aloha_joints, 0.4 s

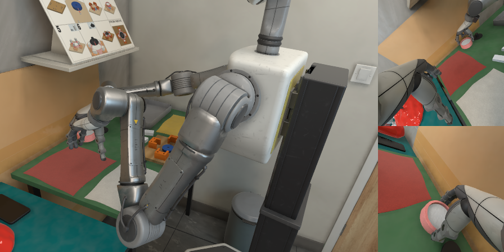R joints 63 13 -61 49 62 -44 0, 803 21 42, 0 0 -100, 72 70 0, 77, tips 11 5 135, 26 98 136, 7 99 135, -11 45 61. L joints 14 20 -11 143 13 -115 28, 488 264 196, 0 0 -100, -100 0 0, 104, tips 9 10 133, 25 -112 135, 6 -113 135, -11 -113 131. Torso joints 760. Base. Camera -118 771 696, 40 -79 -46, -86 -50 10
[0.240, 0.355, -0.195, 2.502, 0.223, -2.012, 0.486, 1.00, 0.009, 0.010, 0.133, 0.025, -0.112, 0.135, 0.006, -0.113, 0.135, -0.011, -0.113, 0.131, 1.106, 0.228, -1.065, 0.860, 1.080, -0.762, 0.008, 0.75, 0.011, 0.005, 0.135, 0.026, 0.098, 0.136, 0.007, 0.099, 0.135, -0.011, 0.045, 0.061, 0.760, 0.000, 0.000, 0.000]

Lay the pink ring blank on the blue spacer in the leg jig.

[0.241, 0.355, -0.195, 2.502, 0.223, -2.013, 0.486, 1.00, 0.009, 0.010, 0.133, 0.025, -0.112, 0.135, 0.006, -0.113, 0.135, -0.011, -0.113, 0.131, 1.027, 0.404, -1.086, 1.254, 0.936, -0.859, 0.250, 0.56, 0.009, 0.027, 0.133, 0.025, 0.084, 0.135, 0.006, 0.087, 0.134, -0.011, 0.047, 0.060, 0.760, 0.000, 0.000, 0.000]
